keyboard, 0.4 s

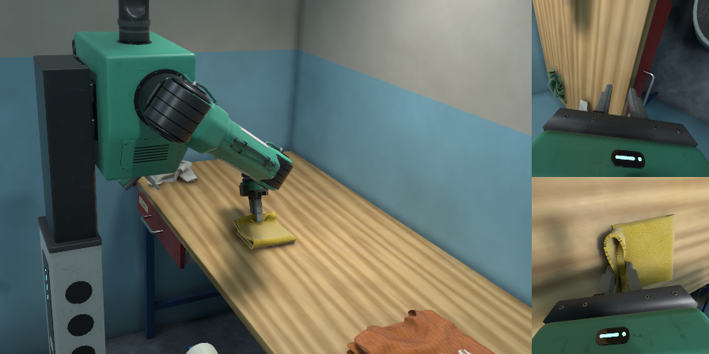R 26 859 1781, 17 93 -33, 43 -37 -82, 22. L -334 826 1880, 57 77 29, -68 64 -35, 31. Base. Camera 1696, 2 37 93, 100 -6 0

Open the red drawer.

R> a6 r22 w9 i6 j3 z3
